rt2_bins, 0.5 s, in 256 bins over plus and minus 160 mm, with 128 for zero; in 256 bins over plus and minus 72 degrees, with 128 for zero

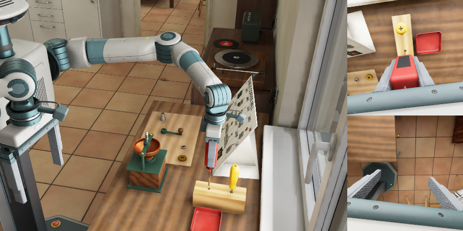R 448 -358 460, 0 0 -100, 0 -100 0, 128. L 728 160 211, -1 0 -100, 19 -98 0, 42. Base. Camera 987 -892 1080, -30 79 -54, 93 36 1

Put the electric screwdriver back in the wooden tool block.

0 128 128 128 128 128 128 0 128 128 82 128 128 128 199 128 128 128
